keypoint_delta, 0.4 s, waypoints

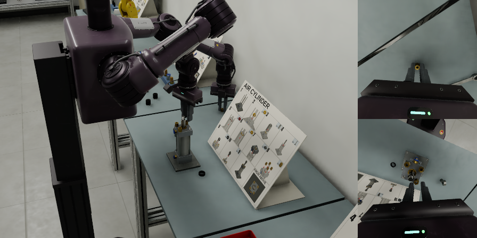R 30 784 1311, 0 100 0, -69 0 72, 18. L 202 948 1661, 0 100 0, 96 0 -28, 12. Base. Camera 966, 0 52 86, 100 0 0

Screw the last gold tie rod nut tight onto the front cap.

R498501497511500521488500479 L500500500489501503512501497 B500500500
